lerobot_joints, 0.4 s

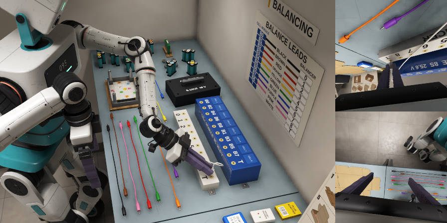R joints 126 67 -99 116 -69 102 -155, 379 -300 273, 8 3 -100, -42 91 0, 128. L joints 93 -9 -123 65 47 -58 107, 672 -58 69, 79 2 -61, -7 100 -5, 11. Torso joints 356. Base. Camera 730 -879 982, -19 75 -63, 97 25 0
{"right_j1.pos": 126.2, "right_j2.pos": 67.1, "right_j3.pos": -98.6, "right_j4.pos": 115.6, "right_j5.pos": -68.6, "right_j6.pos": 101.6, "right_j7.pos": -154.8, "right_grip.pos": 100, "left_j1.pos": 93.0, "left_j2.pos": -8.7, "left_j3.pos": -122.7, "left_j4.pos": 65.3, "left_j5.pos": 47.4, "left_j6.pos": -58.2, "left_j7.pos": 106.8, "left_grip.pos": 8, "t1.pos": 355.7, "forward.pos": 0.0, "left.pos": 0.0, "turn_left.pos": 0.0}

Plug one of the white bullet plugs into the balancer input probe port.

{"right_j1.pos": 126.1, "right_j2.pos": 67.0, "right_j3.pos": -98.6, "right_j4.pos": 115.4, "right_j5.pos": -68.6, "right_j6.pos": 101.6, "right_j7.pos": -154.9, "right_grip.pos": 100, "left_j1.pos": 91.9, "left_j2.pos": -8.9, "left_j3.pos": -122.9, "left_j4.pos": 64.6, "left_j5.pos": 46.9, "left_j6.pos": -57.8, "left_j7.pos": 106.8, "left_grip.pos": 0, "t1.pos": 355.4, "forward.pos": 0.1, "left.pos": 0.0, "turn_left.pos": 0.0}
